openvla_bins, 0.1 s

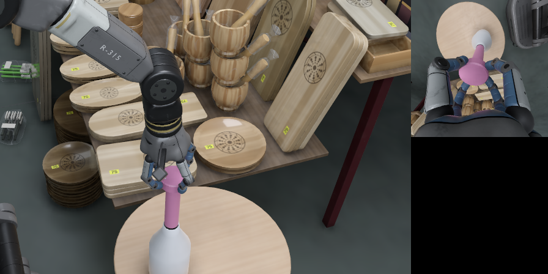R -66 71 966, 1 71 71, -68 -51 52, 42, tips 0 -35 122, 21 0 122, 0 21 122, -35 0 122. Camera 1081, 8 -72 -69

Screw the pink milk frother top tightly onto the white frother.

129 127 129 124 158 157 56 128 128 128 128 128 128 128 128 128 128 128 128
